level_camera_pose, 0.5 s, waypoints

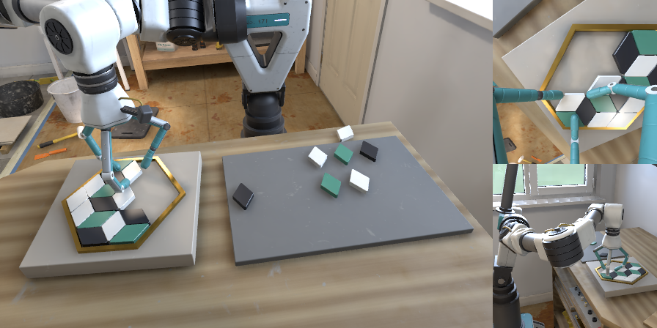R -242 435 491, 0 100 0, -83 0 -55, 47, tips 0 -30 168, 26 15 168, -26 15 168. Base. Camera 458, -3 63 77, 100 5 0
R439609373500600500417500445047t500500500i500500500m500500500 B500500500

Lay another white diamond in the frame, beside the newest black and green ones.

R444604373500600500420500440048t500499501i501501500 B500501500
